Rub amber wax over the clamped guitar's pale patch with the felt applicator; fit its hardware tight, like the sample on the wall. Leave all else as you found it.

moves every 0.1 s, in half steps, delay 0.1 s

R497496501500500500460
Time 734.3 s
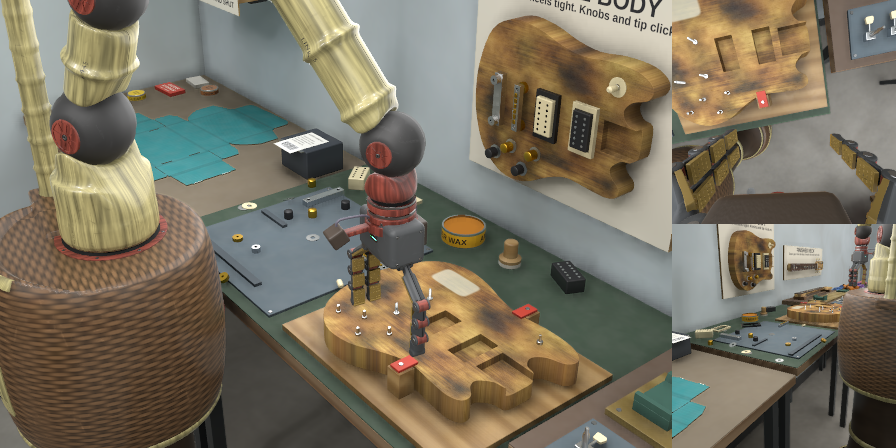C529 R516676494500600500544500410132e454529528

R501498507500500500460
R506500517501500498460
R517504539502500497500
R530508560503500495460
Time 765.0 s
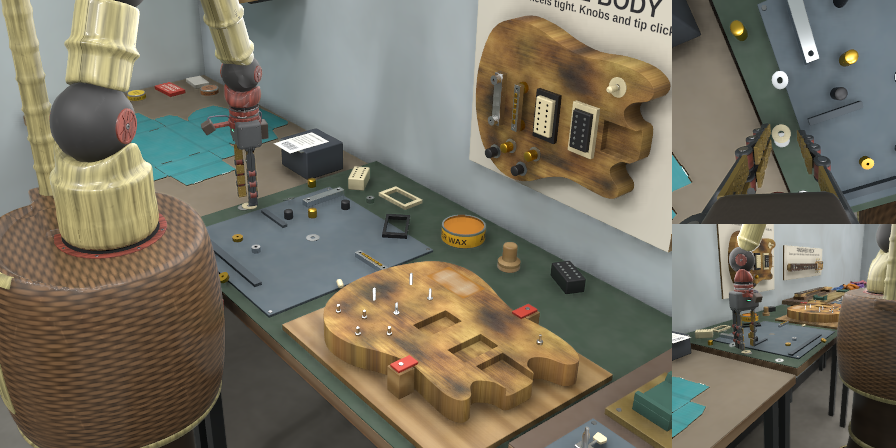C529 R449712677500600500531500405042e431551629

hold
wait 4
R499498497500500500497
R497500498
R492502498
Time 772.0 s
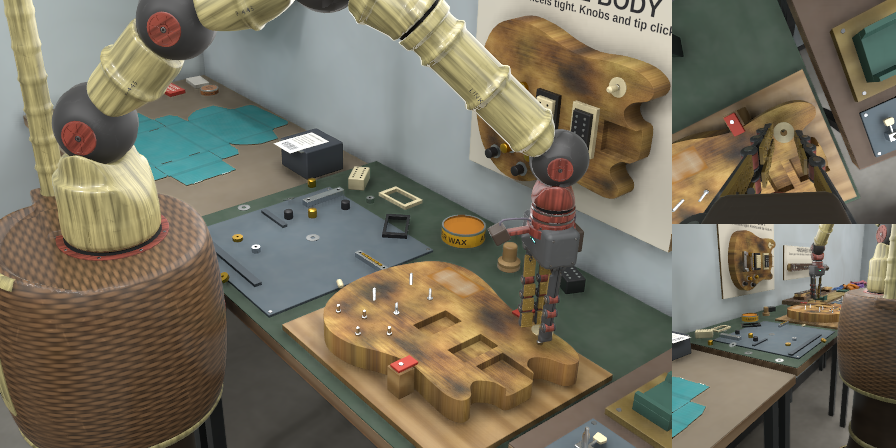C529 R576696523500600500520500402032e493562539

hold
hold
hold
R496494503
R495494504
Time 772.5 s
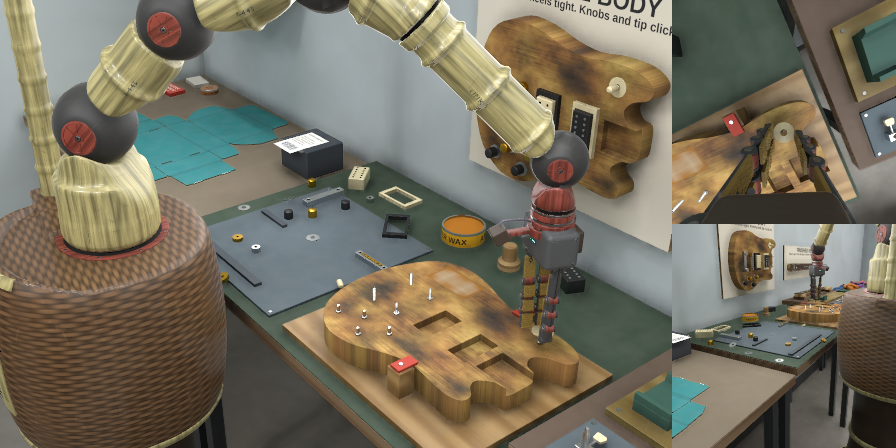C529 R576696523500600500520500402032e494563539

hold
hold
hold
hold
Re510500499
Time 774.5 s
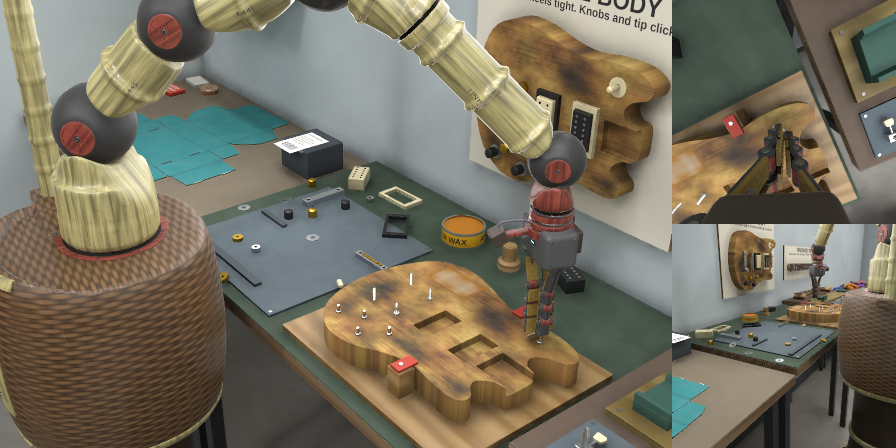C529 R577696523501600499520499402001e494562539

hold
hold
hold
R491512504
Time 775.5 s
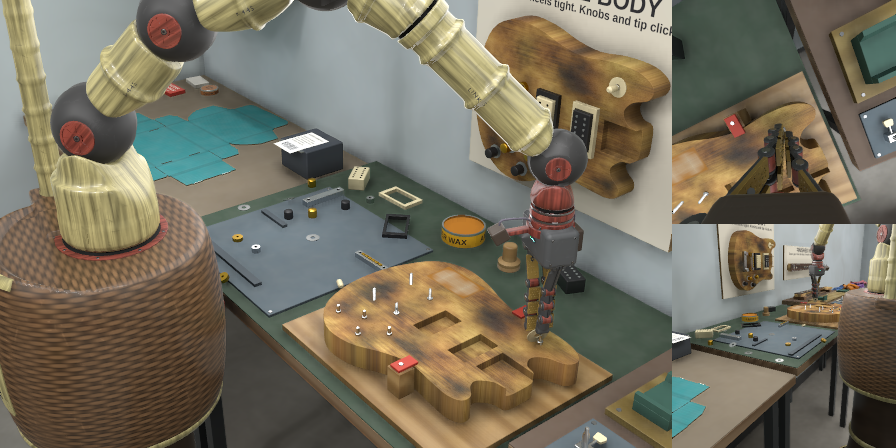C529 R577695523501600500520499402001e494562539

R499504511
R500502512
hold
R502502505
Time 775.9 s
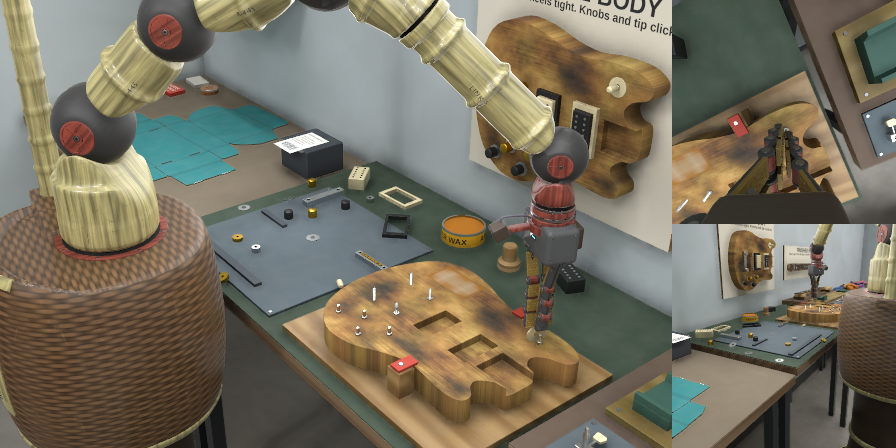C529 R577695525500600500520500402001e494562540

hold
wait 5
R499500502
R499498502
R499494502503500499500
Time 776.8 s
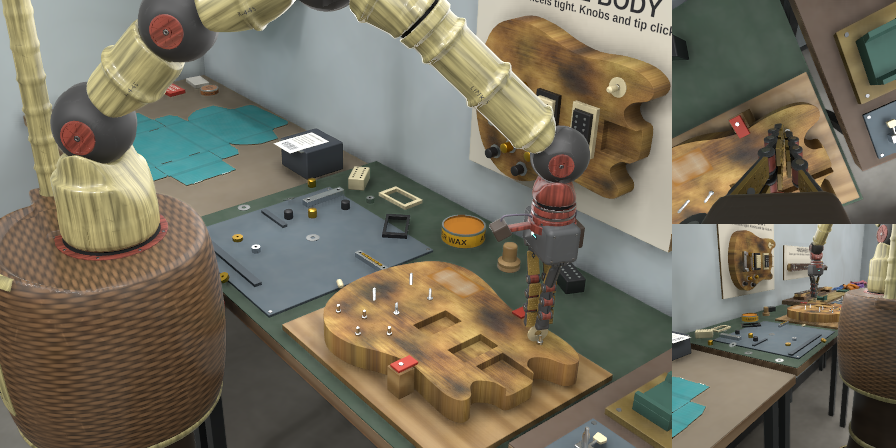C529 R577695525500600500520500402001e494562540

R499490502507502499500
R501486498513506501500
R500484496519510504500
R498490492525512505500
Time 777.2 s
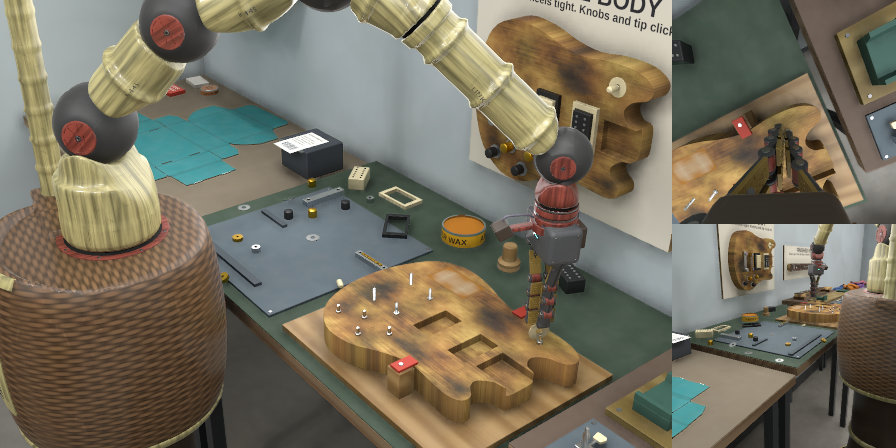C529 R578695525500600504519504402001e494562538

R499496490529512505500
R499496490530514503500
R498498492531514501500
R498498492530514500500
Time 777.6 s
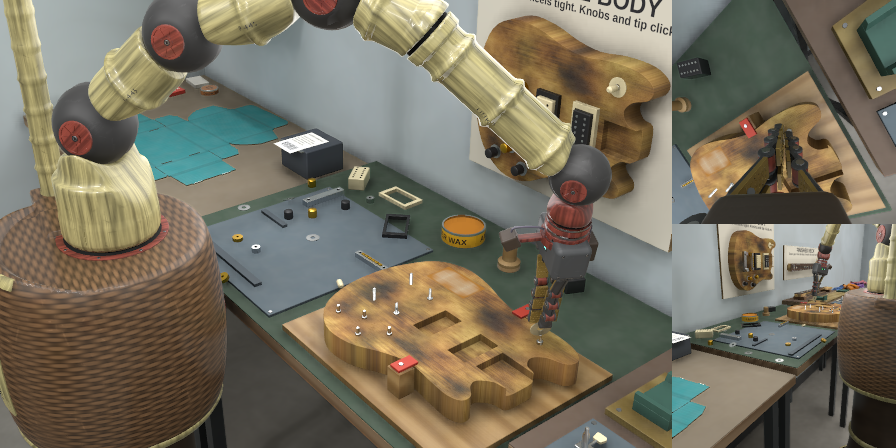C529 R578693523498597522510522403001e495567530

R496500491530512500500
R496500491530512500500
R495502493530514500500
R495502493529514498500
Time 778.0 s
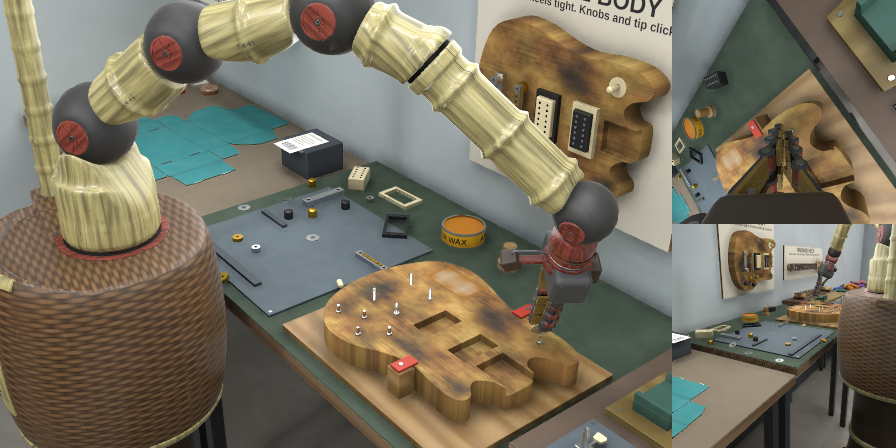C529 R578694521501589546499546411001e496573521

R494504494529514498500
R494504494530514496500
R495504493530512496500
R494502494525512496500
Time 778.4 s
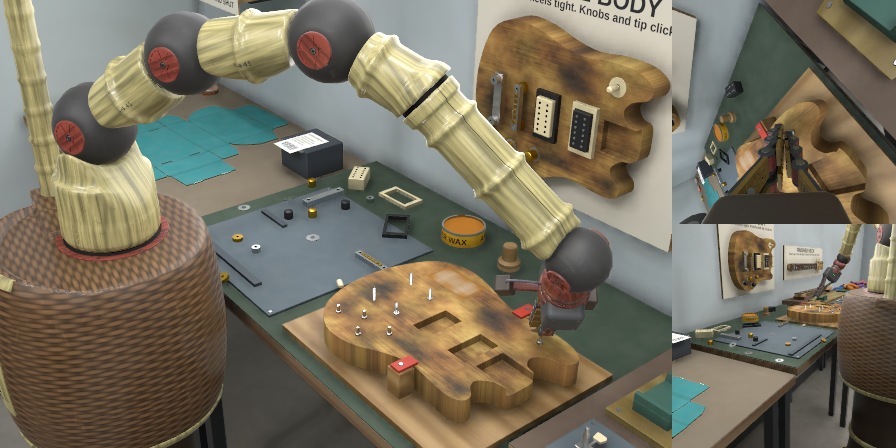C529 R578695519508577563491564423001e495579512

R495502497520510497500
R497500498515506497500
R496500500510504499500
hold
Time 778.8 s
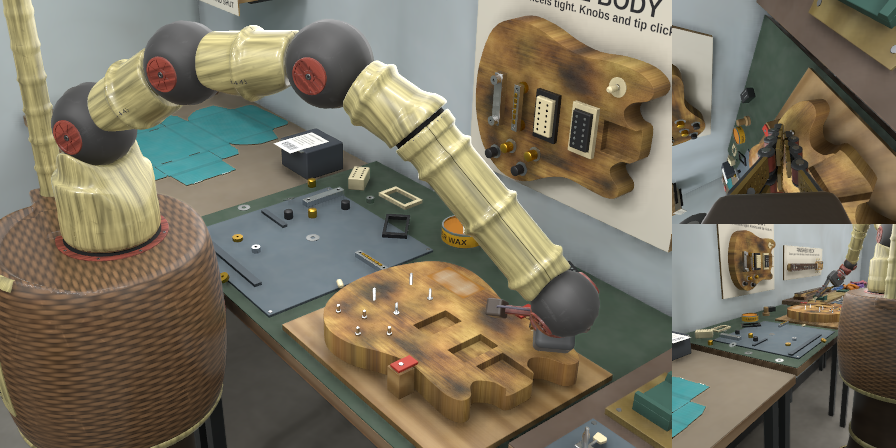C529 R577696518514566574488575435001e495585506

hold
hold
hold
hold
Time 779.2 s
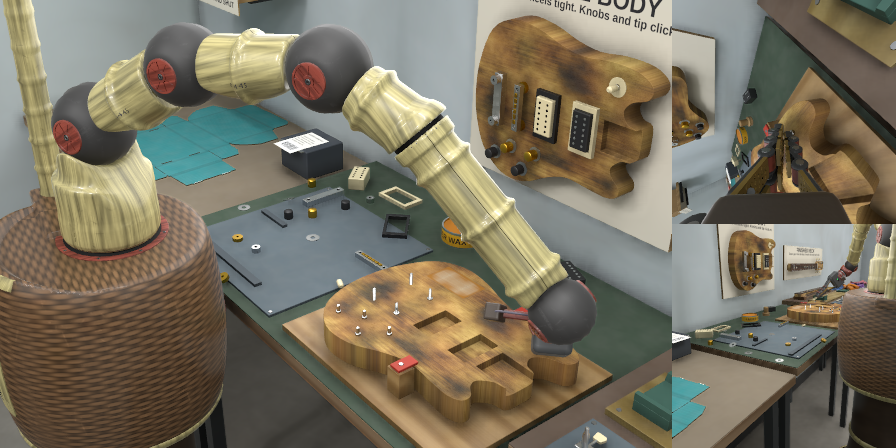C529 R577697518515564575488577437001e495586506

hold
R496496500
hold
R494496499
hold
R496500500
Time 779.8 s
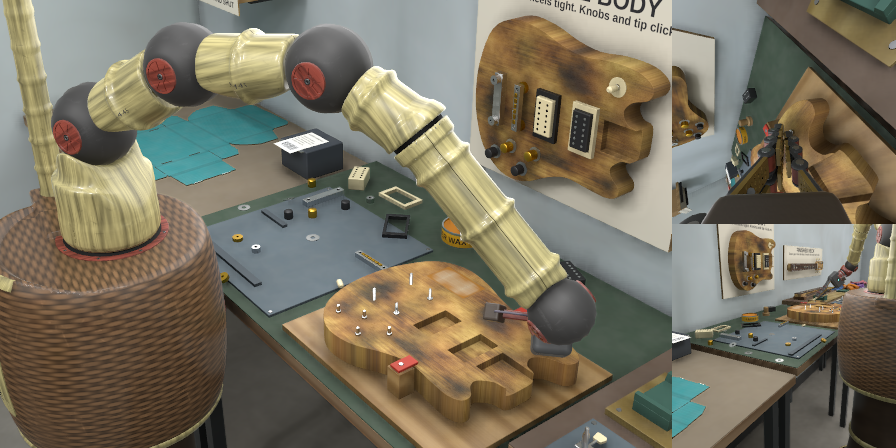C529 R577697518515564575488576437001e494585506

R497504501
R497504501
R497504501
R497504501
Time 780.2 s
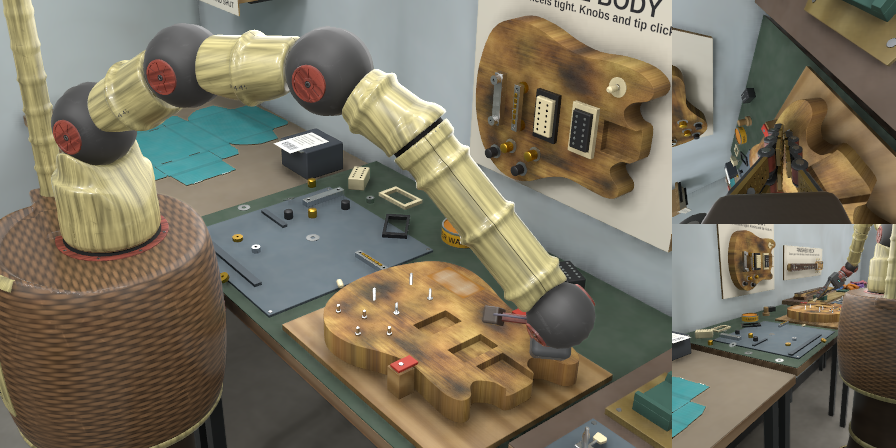C529 R577698517515564575488577437001e495586505

R496504503
hold
hold
R497496501
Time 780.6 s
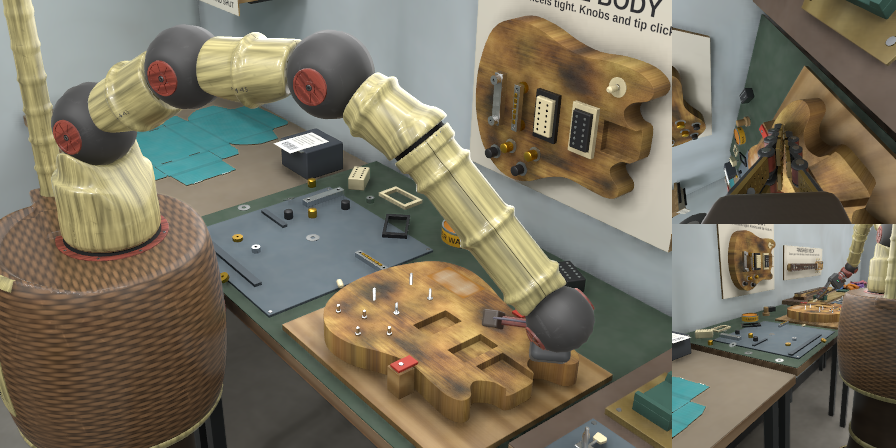C529 R577699518515564575488576437001e495587505

hold
hold
R497496501502500501510
R497496501502500501509
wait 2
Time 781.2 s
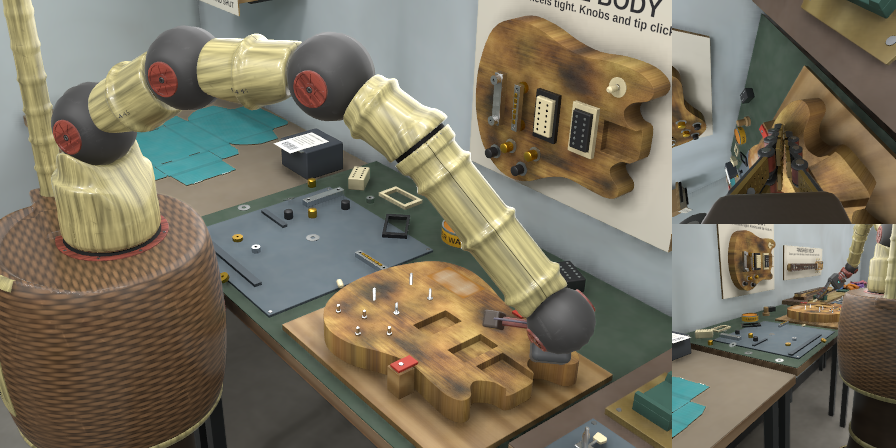C529 R577699517515564575487577437002e495588505

hold
hold
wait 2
R496494500
R497492498
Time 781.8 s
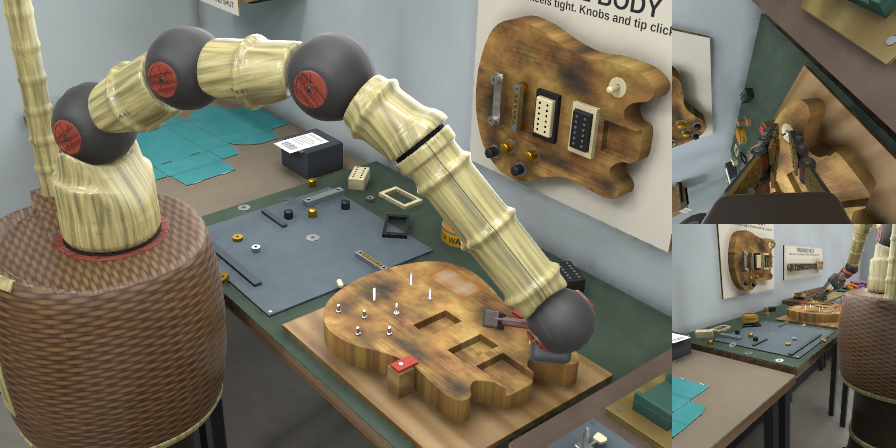C529 R577699518515564575487577437015e495588505

R496490495
R495490493
R493486487
R494482485
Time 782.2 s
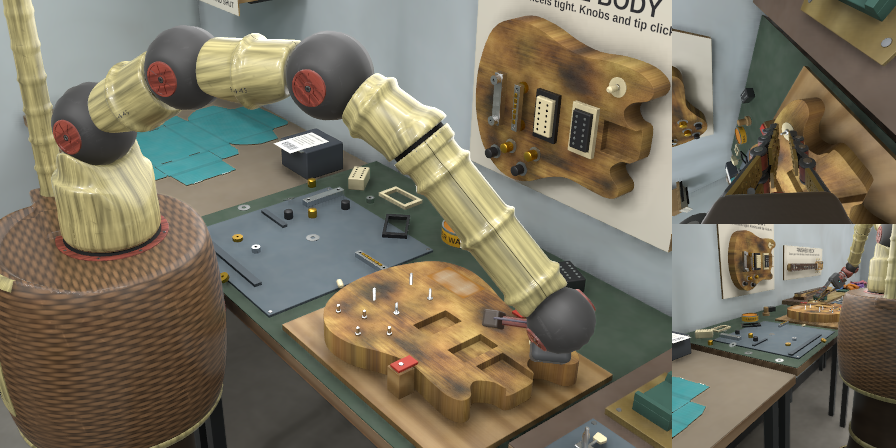C529 R576698517515564575487577437015e495587505

R495484488
R495488493
hold
hold
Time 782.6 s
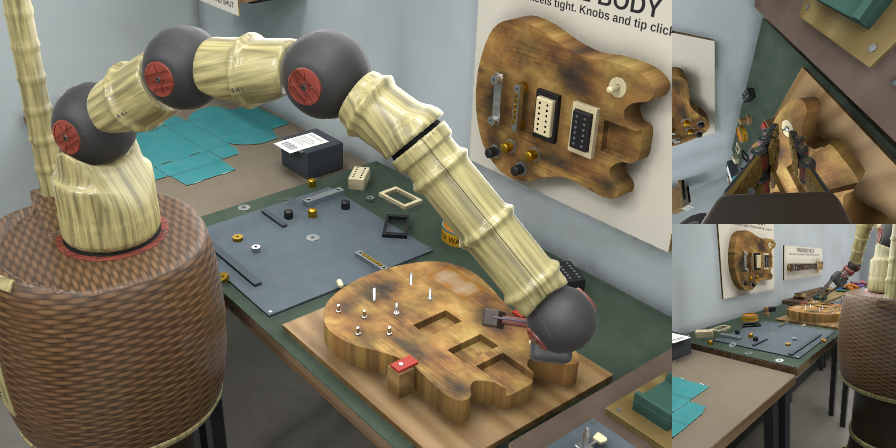C529 R576696514515564575487577437015e494586503

hold
hold
hold
R497496501
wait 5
R497492501
R497486501
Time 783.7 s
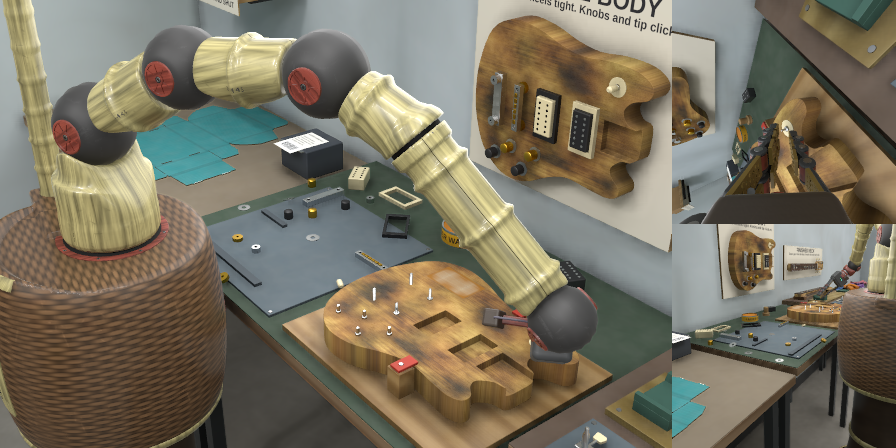C529 R576696513515564575487577437015e494586503

R497476501
R494470503497498496511
R482468515493492492500
R465470531490484485500
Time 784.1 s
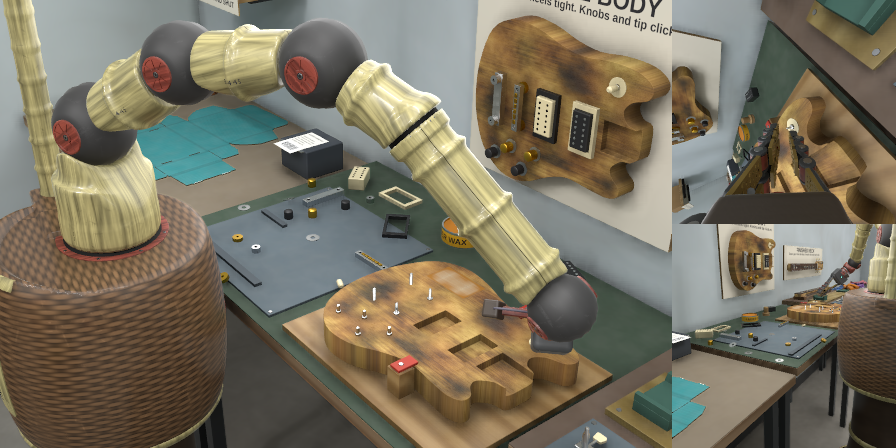C529 R575692514515565575490576436015e493583504

R443476553481472476500
R423484567473460467500
R409490580469452462500
R402492585469446462500
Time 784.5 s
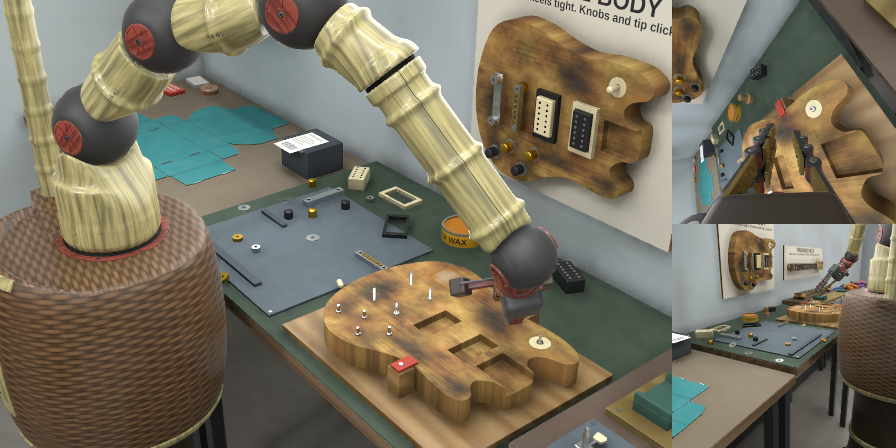C529 R565688524513572568514567427026e487567513

R400494588469440465500
R401494587468438466500
R401496587469438469500
R401494587472436473500
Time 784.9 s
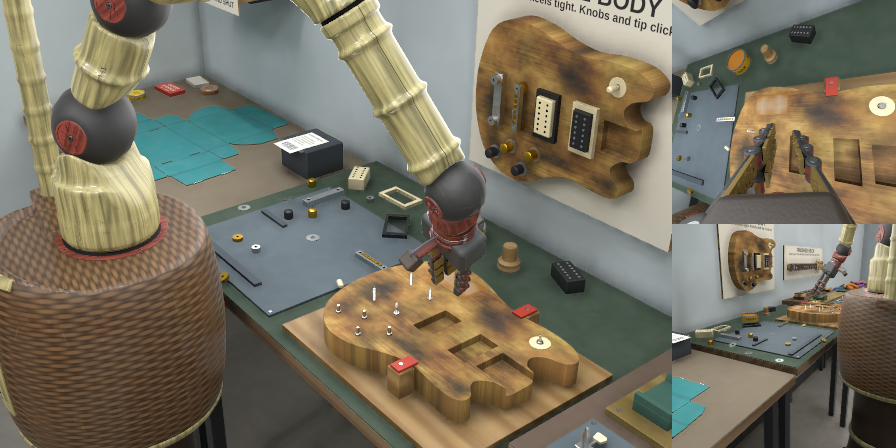C529 R544688543509584554560539430026e475549529

R401496587472432477500
R401498587472432480500
R403506588475432484500e459466573
R405516584477434485500e468478569
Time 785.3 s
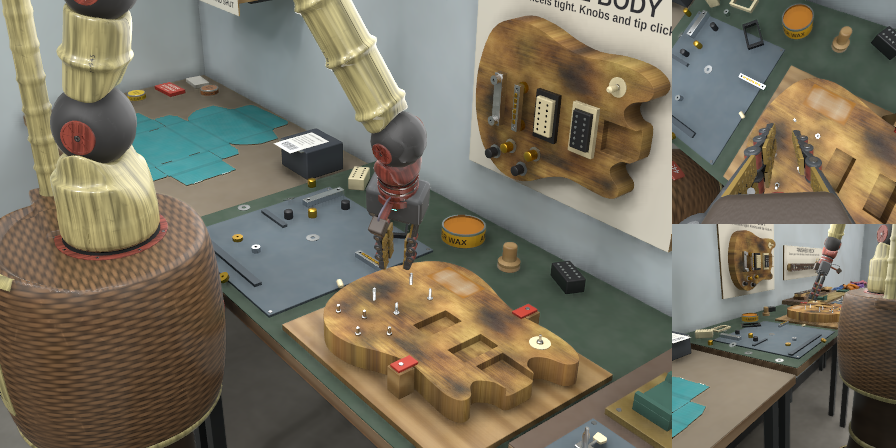C529 R523688562503593537592511463026e462537546

R414536576479438488500e487498564
R424552565483446493500e506516558
R443558548488460498500e524528548
R462556531492474498500e530532537
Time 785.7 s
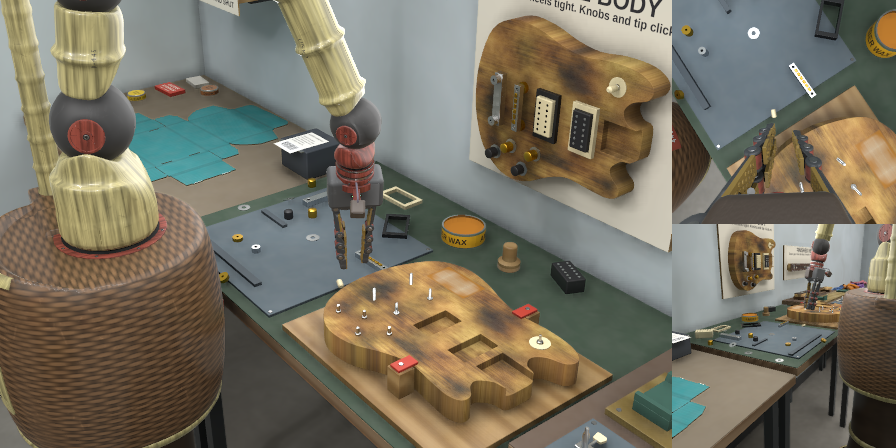C529 R504697581498598520599500512026e458535560

R480540516497486498500
R491520504500494500500
R497504498
R497500498
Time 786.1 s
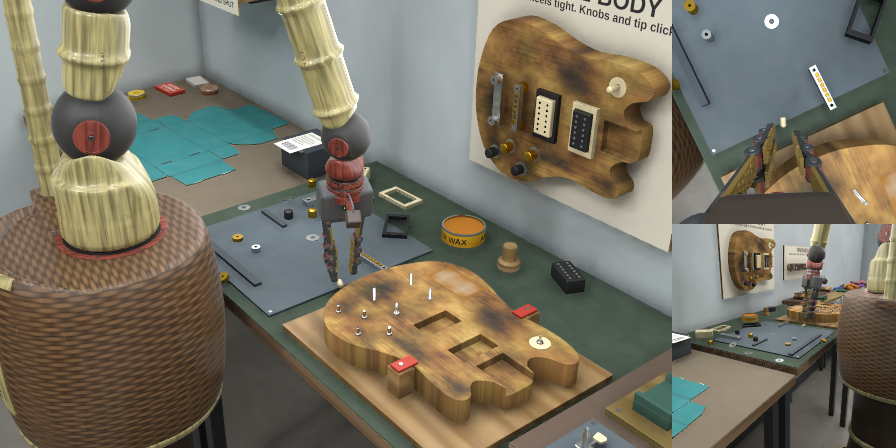C529 R500705584497599516598500521026e462540566

hold
hold
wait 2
R499498497
R500498496
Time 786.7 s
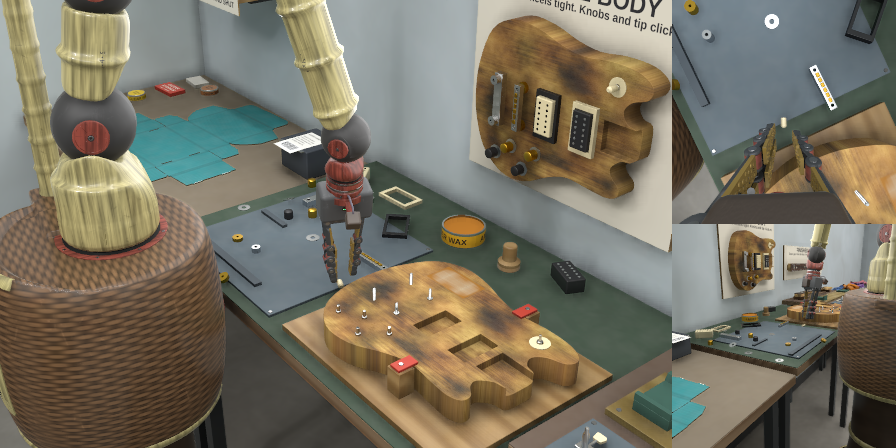C529 R500705584497599517598500521026e462541566

hold
hold
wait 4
R497500501
R497504501
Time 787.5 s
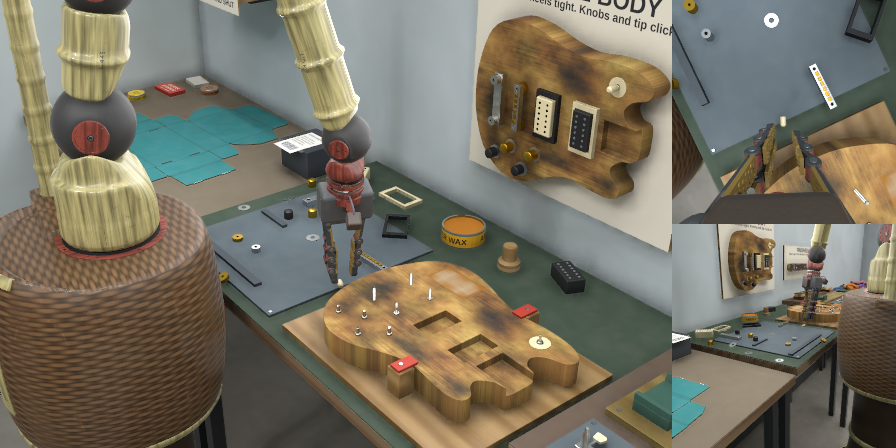C529 R500705584497599517598500521026e463541565

R496508503
R497512505
R497518505
R497522505
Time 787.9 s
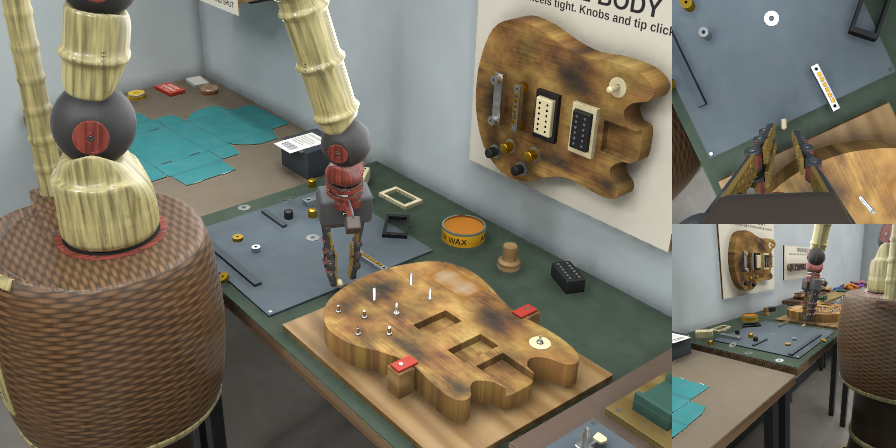C529 R500708584496599517598500521026e464542566

R497524505
R497522505500500500500
R498518503
R497510501
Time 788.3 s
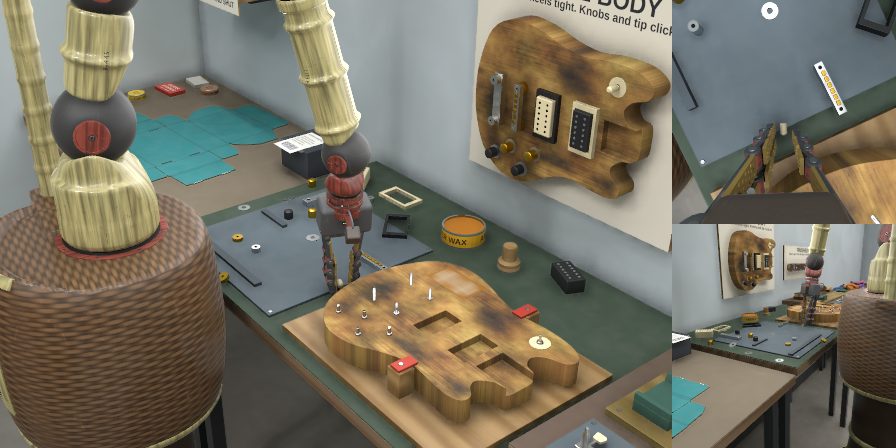C529 R500713586496599517598500521026e467547568

R498502499
hold
hold
R498498499500500500474
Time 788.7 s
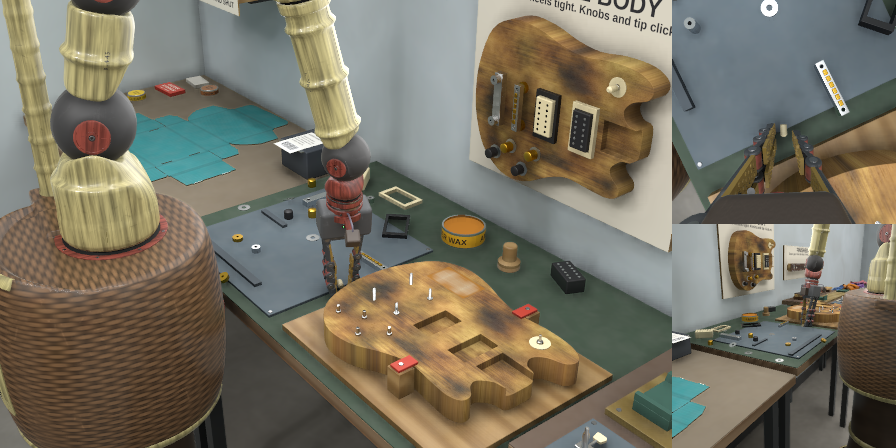C529 R499715586496599517598500521026e468548568

hold
hold
hold
hold
hold
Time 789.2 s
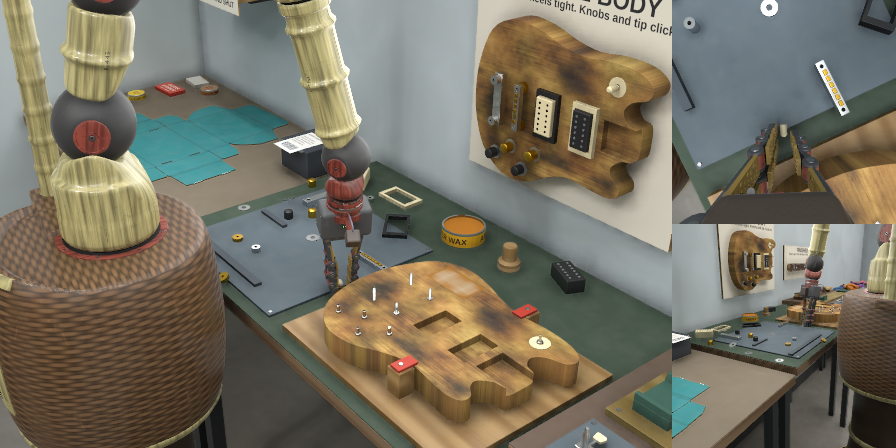C529 R500715586496599517598500521017e468548568

hold
hold
hold
hold
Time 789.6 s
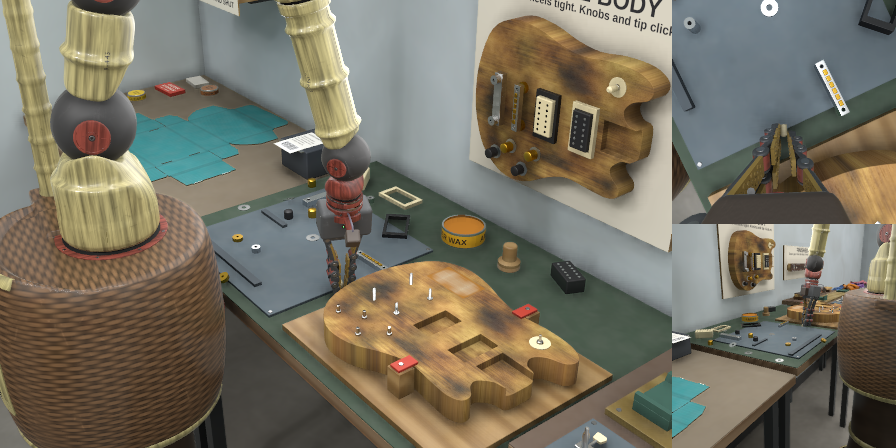C529 R500715586496599517598500521010e468548568

R498492499
R498486499
R498478499498500499500
R498470499496500500500
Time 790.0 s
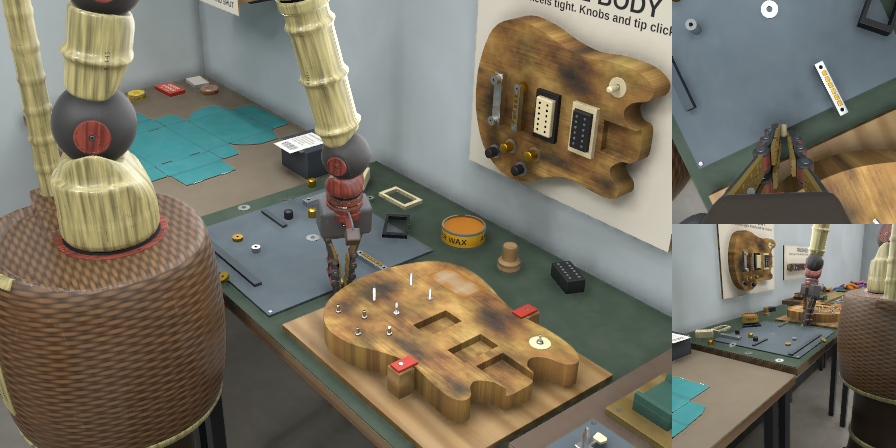C529 R500714586496599517598500521010e467547568

R498464503488500498500
R498464508479500497500
R498472512474500497500
R499480513472500496500
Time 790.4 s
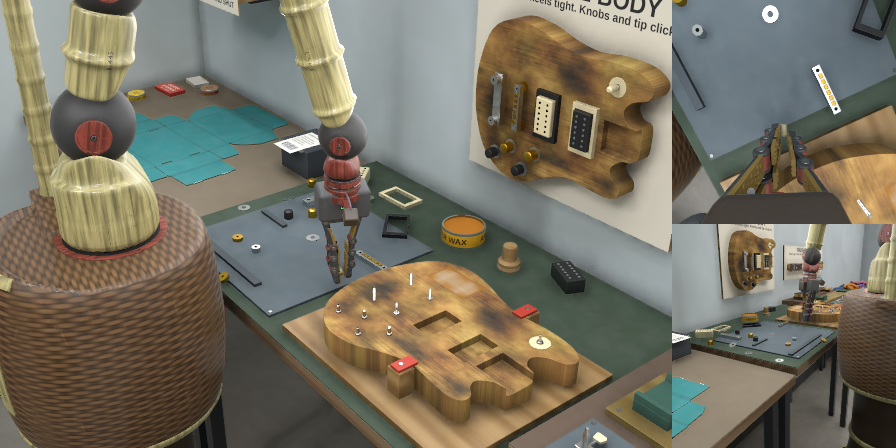C529 R499708587498599510598500521010e465540572

R500484512473500494500
R501482510472502493500
R500476512461502492500
R502472517449502490500
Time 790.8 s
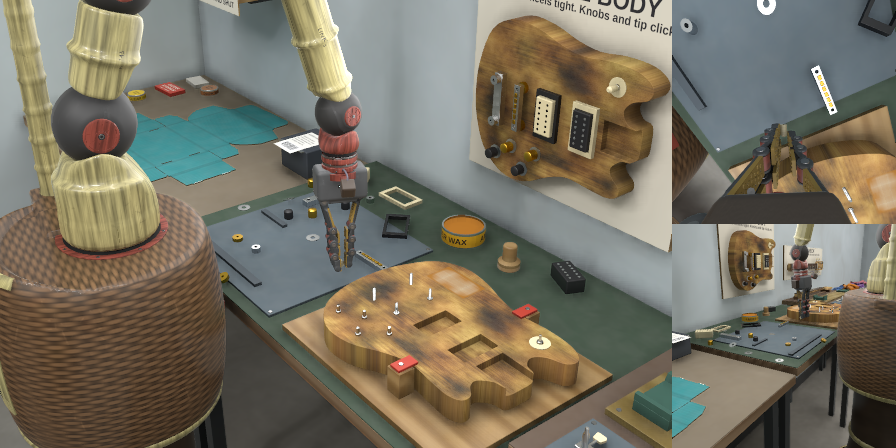C529 R500704590500600490598502521010e462538582

R503474523442502488500
R503482523441502487500
R502494522441502487500
R500504521441500487500
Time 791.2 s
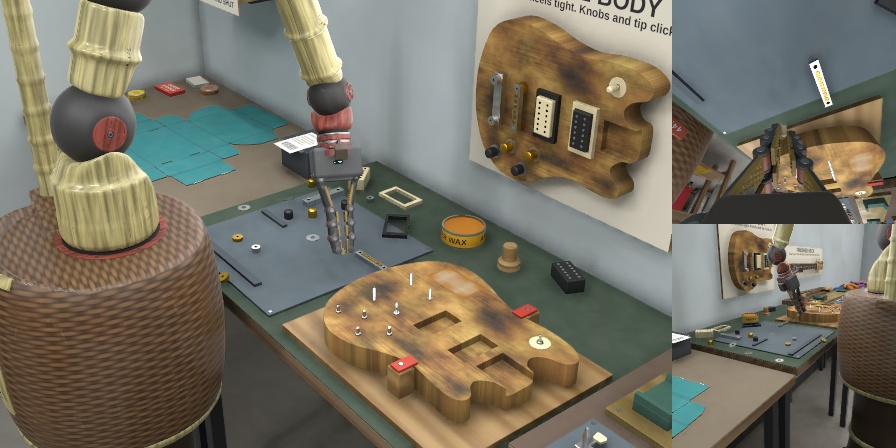C529 R500699595508586449598502518010e459546600

R500512521442500488500
R500516521443500487500
R499518518447500489500
R496522516453500490500
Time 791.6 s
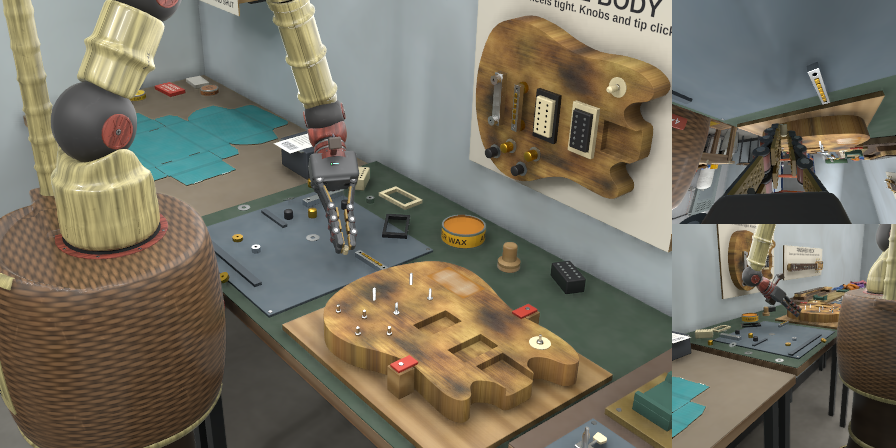C529 R501701600514556418598501517010e462567623

R497528510464502491500
R496534503475500495500
R497534498489500499500
R497528496497500501500
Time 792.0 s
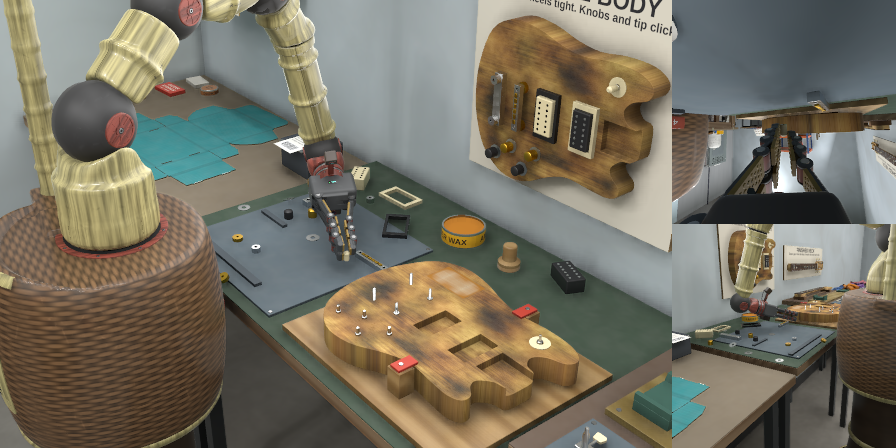C529 R501706604516531406599500516010e464590636

R499520497
R497514496
hold
hold
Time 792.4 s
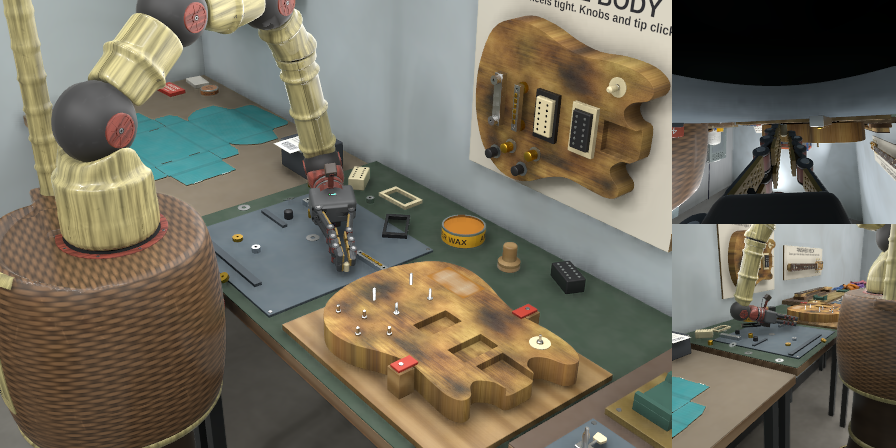C529 R501712604516528405599501517010e465596637

hold
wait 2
R500496496
hold
hold
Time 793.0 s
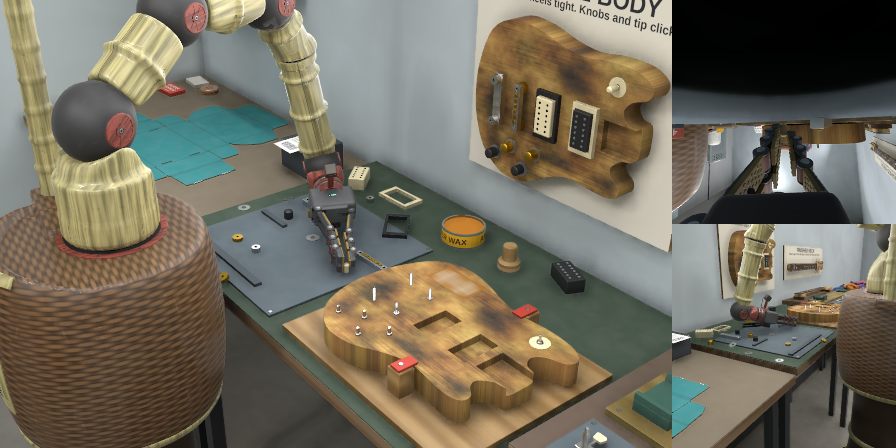C529 R501713604516529405599501517010e465596637

hold
R499500497
R499502497
R499504497
R499506497
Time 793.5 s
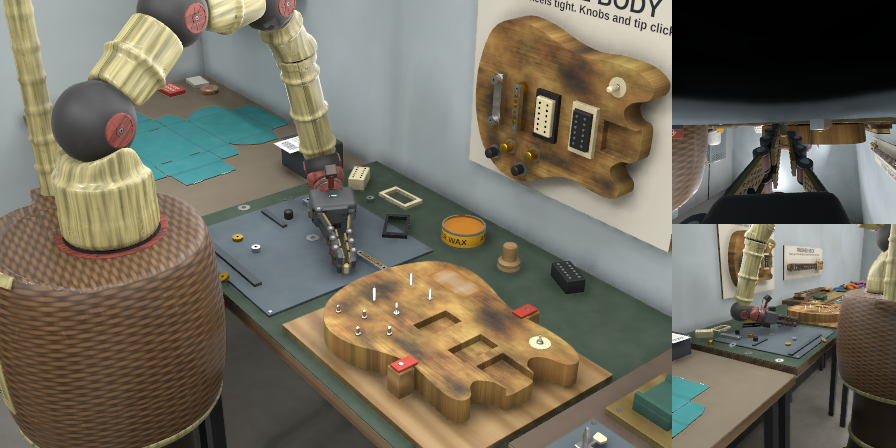C529 R501713603516529405599501517010e465596637

R499506497
R499496497
hold
hold
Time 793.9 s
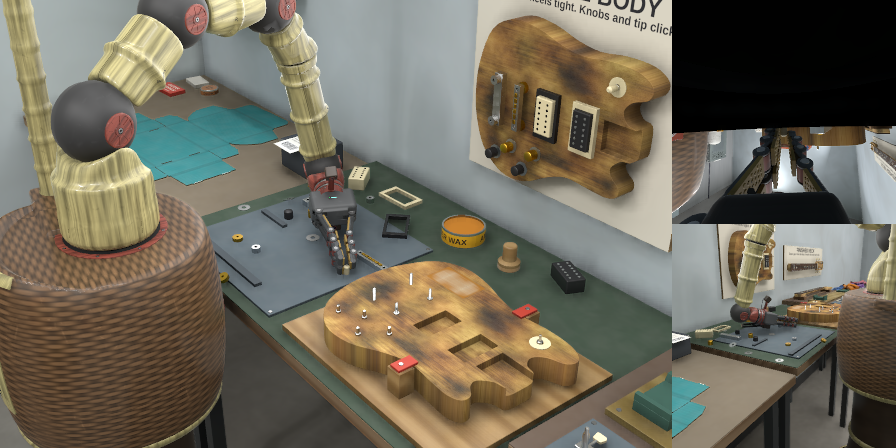C529 R501714604516528405599501517010e466597637

hold
hold
hold
R499498497500500500516
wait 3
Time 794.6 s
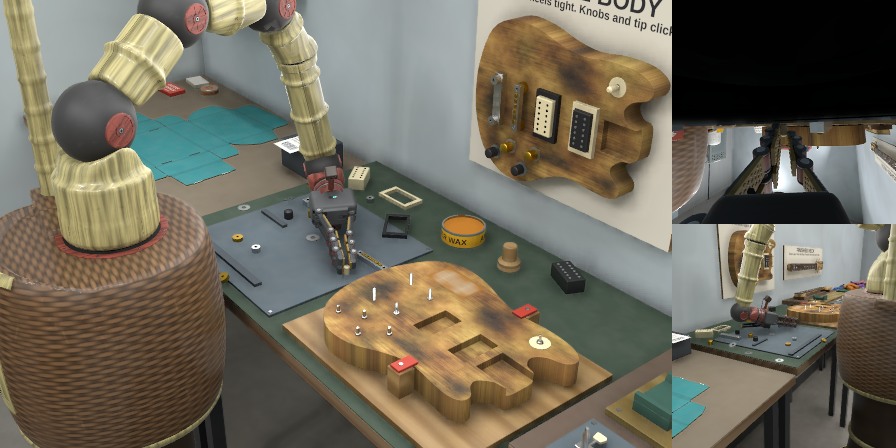C529 R501714604516529405599501517010e466597637

hold
hold
hold
hold
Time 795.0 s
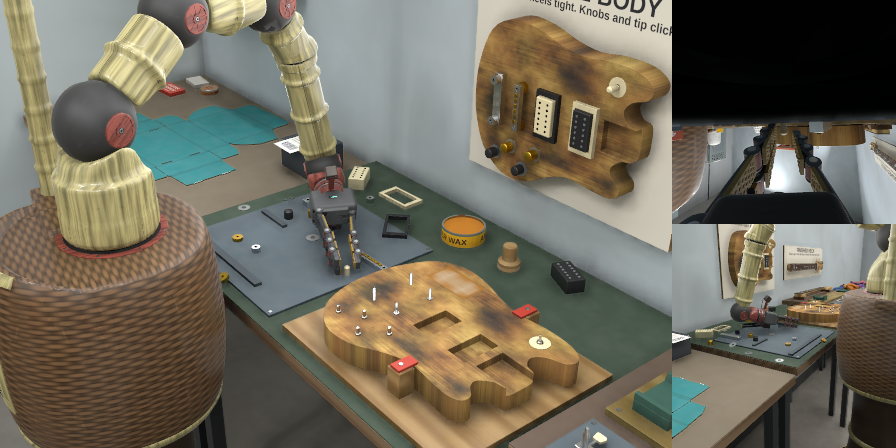C529 R501714604516529405599501517026e466597637

hold
hold
R497490496
R497480496
R498464499501500498500
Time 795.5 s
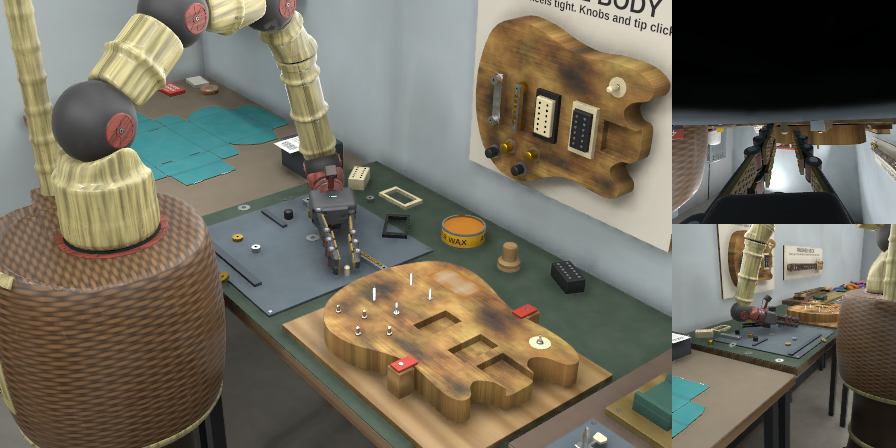C529 R501713603516528405599501517026e466596637

R500452500
R499448497512502495500
R500452496524506490500
R499464493540512486500
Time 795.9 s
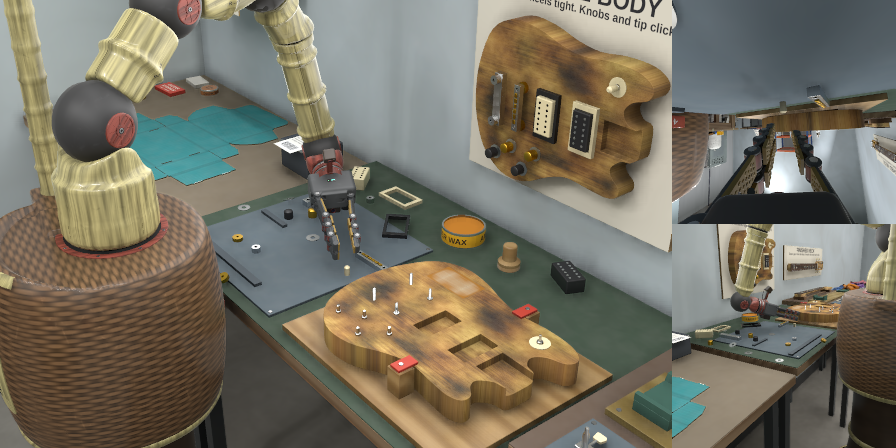C529 R501705604516532406599499516026e464587634

R500482491556516481500
R500494491567524478500
R499502493575530480500
R501508494578536484500
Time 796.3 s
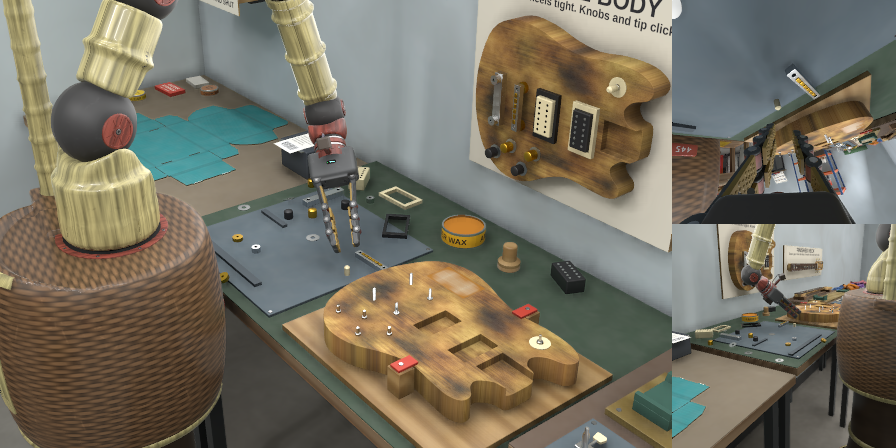C529 R501701602512568427598479496026e461563620

R499512493578540488500
R498516495575542494500
R499516497569540500500
R501514498556534502500
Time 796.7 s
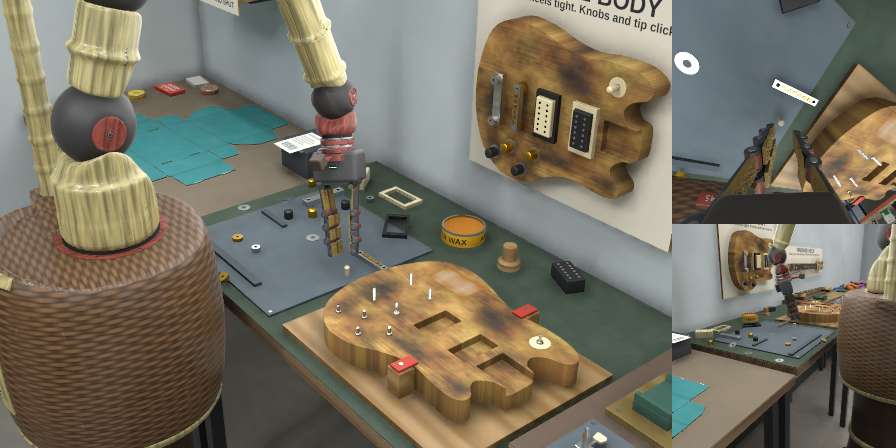C529 R501704601505594466590482461026e459545596

R502512497542528503500
R502510497526516503500
R501508498512506502500
R498504499
